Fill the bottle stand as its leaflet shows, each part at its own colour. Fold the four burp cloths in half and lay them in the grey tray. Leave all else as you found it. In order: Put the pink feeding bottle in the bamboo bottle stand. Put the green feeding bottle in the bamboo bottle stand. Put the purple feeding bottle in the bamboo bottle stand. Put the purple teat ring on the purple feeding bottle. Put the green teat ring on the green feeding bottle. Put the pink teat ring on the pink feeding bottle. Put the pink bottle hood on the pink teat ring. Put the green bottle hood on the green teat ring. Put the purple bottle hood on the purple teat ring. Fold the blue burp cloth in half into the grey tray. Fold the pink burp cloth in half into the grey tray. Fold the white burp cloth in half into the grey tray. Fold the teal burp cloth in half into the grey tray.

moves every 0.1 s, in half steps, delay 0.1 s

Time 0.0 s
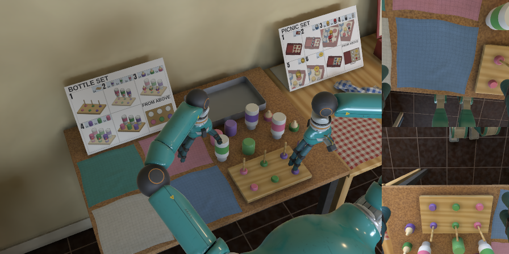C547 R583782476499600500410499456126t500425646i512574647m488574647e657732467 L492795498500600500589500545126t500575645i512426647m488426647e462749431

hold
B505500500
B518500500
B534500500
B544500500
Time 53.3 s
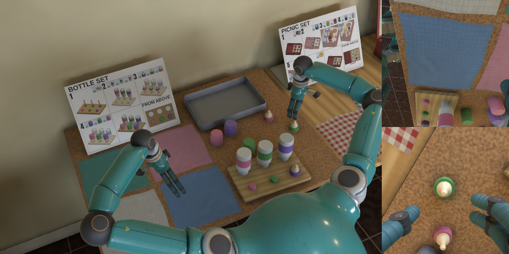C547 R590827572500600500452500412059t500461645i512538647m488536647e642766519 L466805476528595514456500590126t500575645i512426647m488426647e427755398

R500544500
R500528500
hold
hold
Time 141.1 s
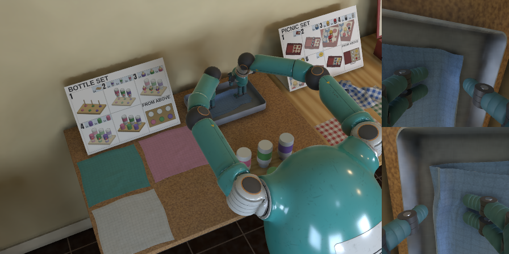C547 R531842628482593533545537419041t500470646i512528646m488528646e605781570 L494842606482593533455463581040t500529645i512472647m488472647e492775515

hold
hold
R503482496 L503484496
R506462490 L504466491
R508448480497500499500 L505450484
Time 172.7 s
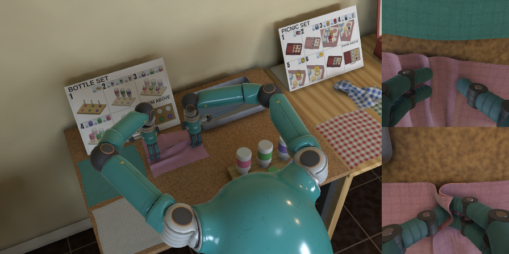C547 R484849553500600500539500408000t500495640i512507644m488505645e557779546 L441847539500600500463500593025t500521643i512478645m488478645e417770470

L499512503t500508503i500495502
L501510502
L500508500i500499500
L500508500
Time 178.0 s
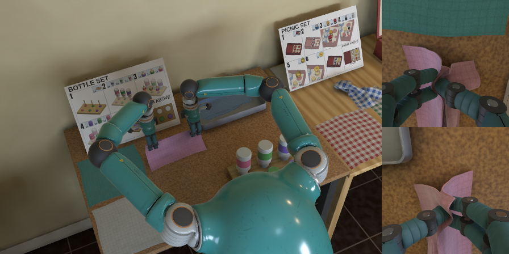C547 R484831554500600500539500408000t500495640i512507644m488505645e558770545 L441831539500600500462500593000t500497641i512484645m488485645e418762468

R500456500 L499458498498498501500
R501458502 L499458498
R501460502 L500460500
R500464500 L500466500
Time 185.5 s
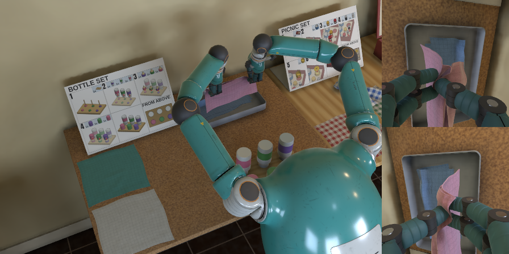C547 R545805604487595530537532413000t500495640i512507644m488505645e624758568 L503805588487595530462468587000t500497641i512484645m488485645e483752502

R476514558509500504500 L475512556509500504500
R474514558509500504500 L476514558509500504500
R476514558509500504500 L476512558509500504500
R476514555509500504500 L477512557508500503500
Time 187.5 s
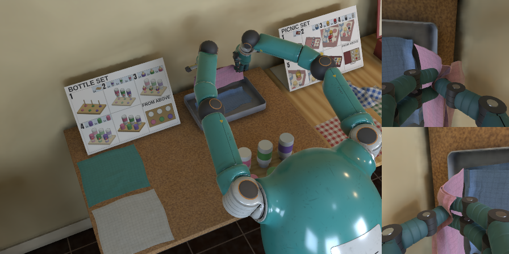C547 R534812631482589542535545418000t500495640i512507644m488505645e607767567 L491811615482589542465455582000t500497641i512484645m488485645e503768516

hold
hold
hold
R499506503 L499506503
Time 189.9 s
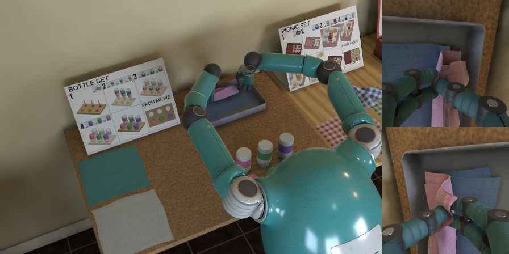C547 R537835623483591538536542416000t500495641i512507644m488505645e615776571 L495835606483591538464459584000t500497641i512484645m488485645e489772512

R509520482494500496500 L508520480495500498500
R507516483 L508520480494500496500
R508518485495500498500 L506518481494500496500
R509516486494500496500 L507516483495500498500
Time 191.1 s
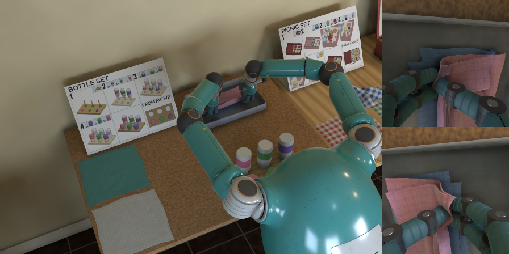C547 R541844614488595528538531413000t500495641i512507644m488505645e617778572 L499844596488595528462469587000t500497641i512484645m488485645e485774510

hold
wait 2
R502502499 L501500497
R503502496 L502502495
R504502494 L502502495
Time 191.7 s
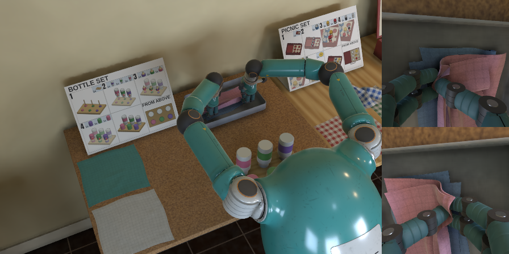C547 R541845614488595528538531413000t500495641i512507644m488505645e617778572 L499844596488595528462469587000t500497641i512484645m488485645e485774510

R504502494499500498500 L501502493497500499500
R504504494 L503504492
R504502494 L503504492
R502502495 L502502495
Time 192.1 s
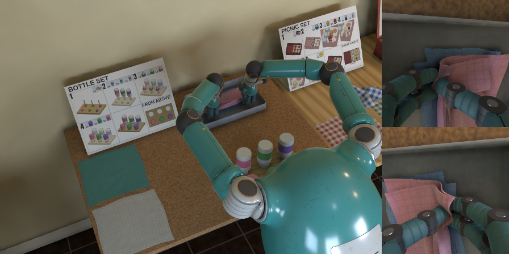C547 R542845612488595528538530412000t500495641i512507644m488505645e618778572 L500845595488595527462470588000t500497641i512484645m488485645e484774509

R503502496498500501500 L500500496
L501502497
hold
hold
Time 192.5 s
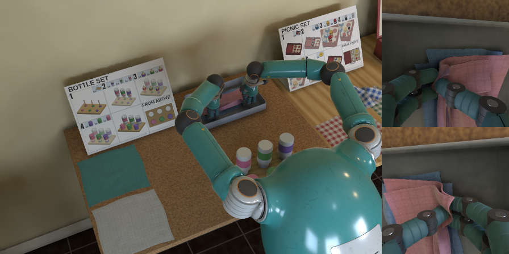C547 R542846612488596527538530412000t500495641i512507644m488505645e619778572 L500845594488595527462470588000t500497641i512484645m488485645e483774509

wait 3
Rt500517489i500485492m500481489 Lt500482487i500518493m500518492
R500498500t500502498i500499498m500497497 Lt500501498i500506498m500506498
Rt500483504i500515502m500516501 Lt500524504i500493501m500492501
Rt500476505i500521503m500523502 Lt500530504i500488502m500487502
Rt500476505i500521503m500523502 L500498500t500530504i500486502m500485502
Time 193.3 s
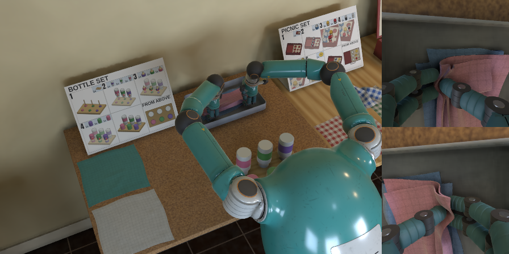C547 R542845612488596527538529412008t500488643i512513645m488512645e619778572 L500846594488595527462470588008t500509643i512483645m488483645e483774509

Rt500488502i500511501m500512501 Lt500515501i500492501m500491501
Rt500496500m500504500 Lm500497500
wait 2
Lt500499500
R500498500 L500498500
R500496500 L500496500
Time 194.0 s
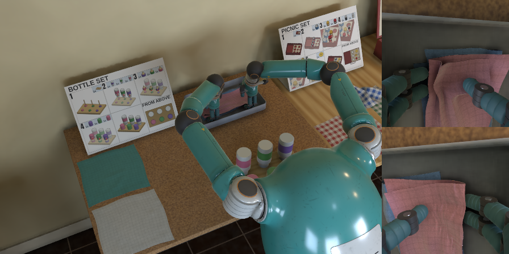C547 R542845612488596527538529412040t500471645i512528647m488528647e619778572 L500845594488595527462470588040t500530645i512472646m488472646e483774509

R500494500 L500494500
R500494500 L500494500
R500492500 L500492500
R500490500 L500490500
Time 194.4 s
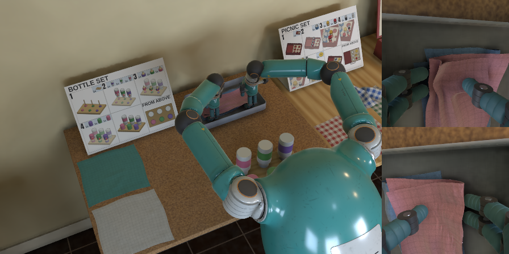C547 R542844612488596527538529412040t500471645i512528647m488528647e619777572 L500844594488595527462470588039t500529645i512472646m488472646e483773509

R500490500 L500492500
hold
hold
hold
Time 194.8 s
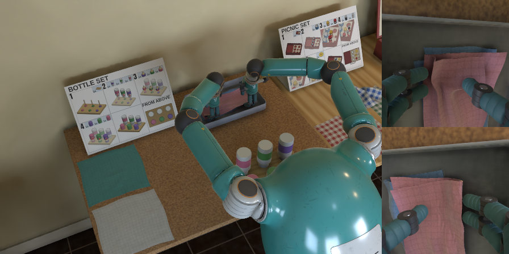C547 R542843612488596527538530412040t500471645i512528647m488528647e619776572 L500843594488595527462470588039t500529645i512472646m488472646e483773509

hold
R500488500499500498500 L500488500497500499500e507486501
R499476498496500497500 L502474499495500498500e511484503
R499464498495500498500 L502462499494500496500
R500458500492500497500 L501458497494500496500
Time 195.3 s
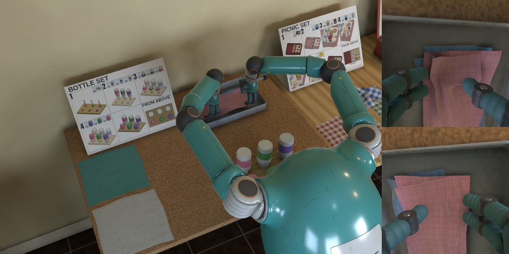C547 R542839611489596525538528412040t500471645i512528647m488528647e618775571 L500839594489596525462473588039t500529645i512472646m488472646e484771509

R501454497491500496500 L501456497491500496500
R501452497490500494500 L501454497488500495500
R501460497488500495500 L501458497489500497500
R501464497489500497500 L503464496492500497500
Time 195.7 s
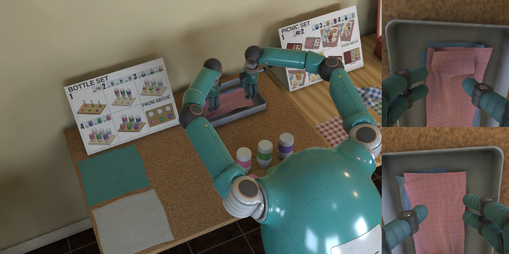C547 R542829611492598518539520410040t500471645i512528647m488528647e616771570 L500829593492598518461480590039t500529645i512472646m488472646e487768510

R501472497494500496500 L501470497492500497500
R501478497495500498500 L502476499494500496500
R502486499496500497500 L502488499
R500496500
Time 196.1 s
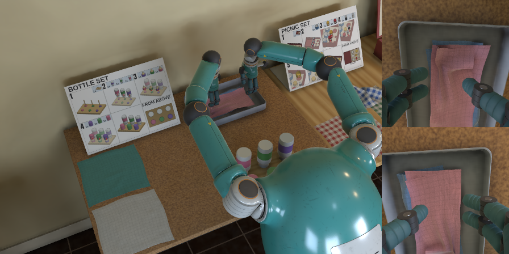C547 R543823610494599513539514409040t500471645i512528647m488528647e613769569 L501823592495599513461486591039t500529645i512472646m488472646e491766511

hold
hold
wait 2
L498500501
hold
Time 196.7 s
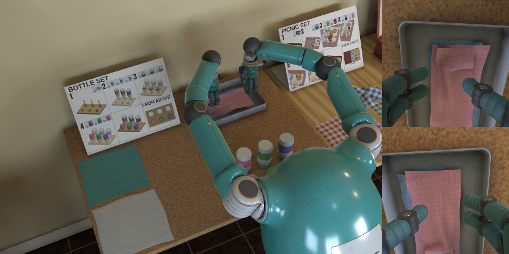C547 R543823610495599513539514409040t500471645i512528647m488528647e612769569 L501823592495599513461486591039t500529645i512472646m488472646e491766511

L498502501
hold
L500500500
hold
L501502497498500501500t500495500i500505500m500505500
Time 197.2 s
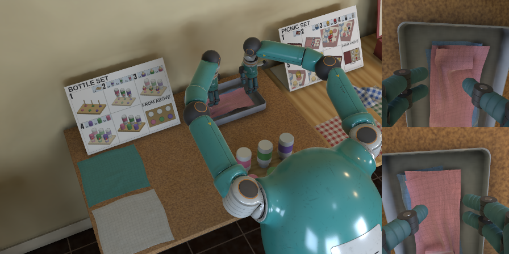C547 R543823610495599513539514409040t500471645i512528647m488528647e612769569 L501823592495599513461486591039t500529645i512472646m488472646e491766511

L499510494496500500500
L500518491494500496500
L499524489491500496500t500496500i500505500m500505500
L500526487491500496500t500496500
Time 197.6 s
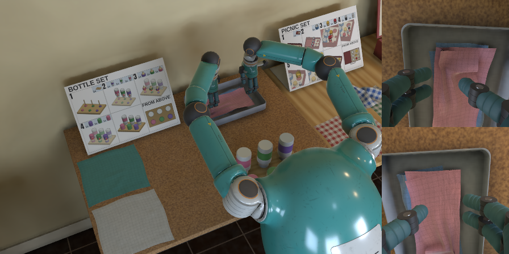C547 R543823610495599513539514409040t500471645i512528647m488528647e612769569 L501826591496599509460490591030t500524645i512477646m488477646e491767511

L499528485491500496500t500496500i500504500m500504500
L499528485489500497500t500496500i500504500m500505500
L500528487489500497500t500496500i500504500
L501526488491500496500t500496500i500504500m500505500
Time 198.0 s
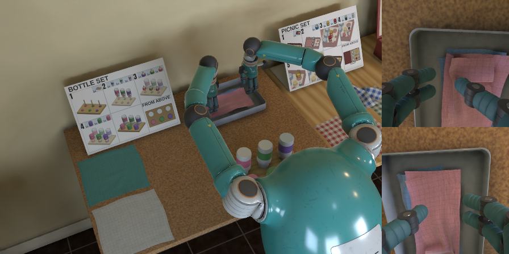C547 R543823610495599513539514409040t500471645i512528647m488528647e612769569 L500832587499600502460498592020t500519645i512481646m488482646e491771512

L499520489494500496500t500496500i500504500m500505500
L499516489494500496500t500496500i500504500m500505500
L500514491494500496500t500496500i500505500m500505500
L500512496t500496500i500505500m500503500
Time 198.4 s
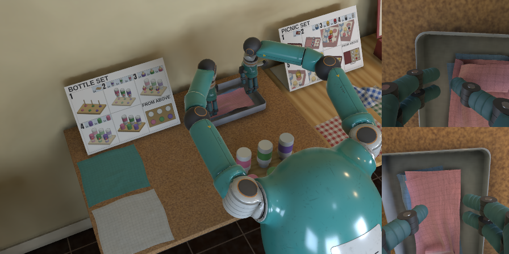C547 R543823610495599513539514409040t500471645i512528647m488528647e612769569 L500837585502600496460504592010t500514645i512486646m488488646e491774513

Lt500493497i500506498m500506498
Lt500499500i500502500m500501500
Lt500493497i500506498m500506498
Lt500503502i500498501m500498501
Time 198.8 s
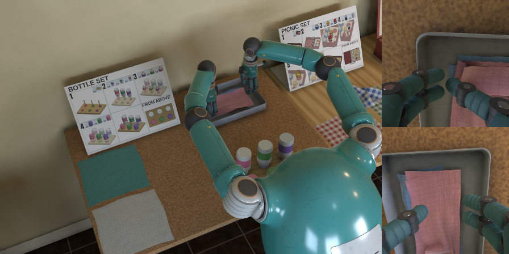C547 R543823610495599513539514409040t500471645i512528647m488528647e612769569 L500838584502600495460505592001t500509644i512491646m488492646e491775513

L500502500t500502502i500498501
L500506500
L500512500
L501514502501500502500
L499516503
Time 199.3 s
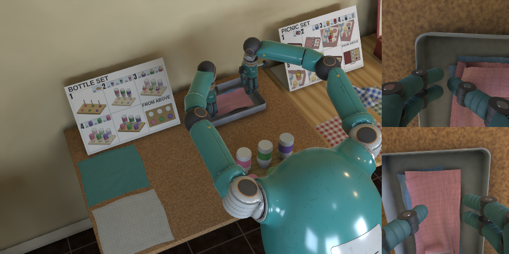C547 R543823610495599513539514409040t500471645i512528647m488528647e612769569 L500839584502600496460505592003t500511646i512490646m488490646e491775513

L499516503503500501500
L497516504503500501500
L495514507504500503500
L495514512505500502500
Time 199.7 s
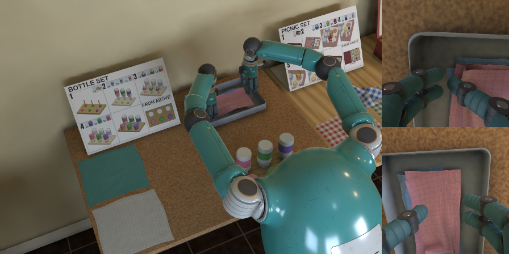C547 R543823610495599513539514409040t500471645i512528647m488528647e612769569 L500842585501600497460503592003t500511646i512490647m488490646e490777513

L496510513505500502500
L496508513505500502500
L494506514505500502500
L492502515506500504500
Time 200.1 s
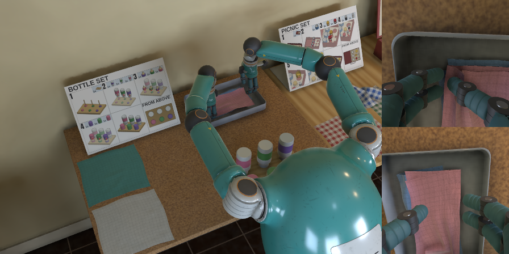C547 R543823610495599513539514409040t500471645i512528647m488528647e612769569 L499845588500600501460499592003t500511646i512490647m488490646e491778514

L492500515506500504500
L494498514506500504500
L494500514505500502500
L494498514505500502500
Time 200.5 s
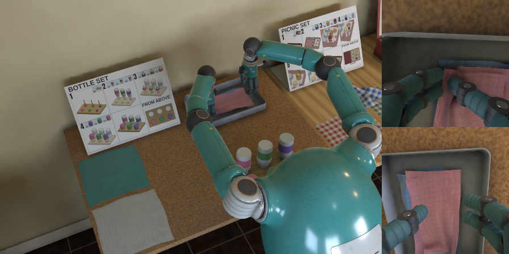C547 R543823610495599513539514409040t500471645i512528647m488528647e612769569 L497845591497600505460494592003t500511646i512490647m488490647e492779514

L494498514506500504500
L493494513506500504500
L494488510
L496484506503500501500
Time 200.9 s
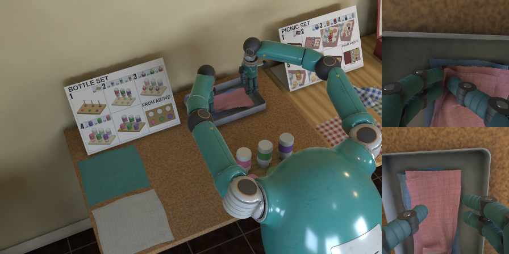C547 R543823610495599513539514409040t500471645i512528647m488528647e612769569 L496844594495599509461489591003t500511646i512490647m488490647e493779515

L500484504503500501500
L501484502
L504484498
L504484495
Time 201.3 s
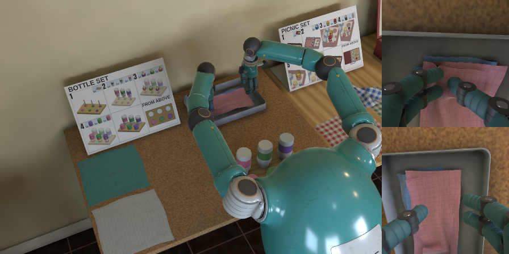C547 R543823610495599513539514409040t500471645i512528647m488528647e612769569 L496841595495599511461488591003t500511646i512490647m488490647e494777515

L504484495
L503484496503500501500
L503484496
L503484496
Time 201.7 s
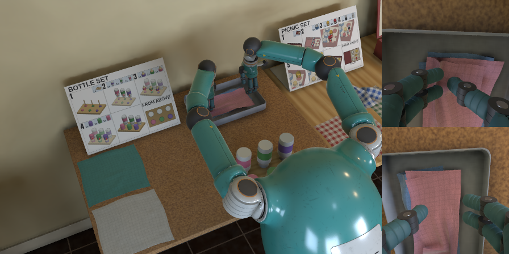C547 R543823610495599513539514409040t500471645i512528647m488528647e612769569 L497837595495599512461487591003t500511646i512490647m488490647e492775514

L504486495
L504486495
L503488496
L502490499
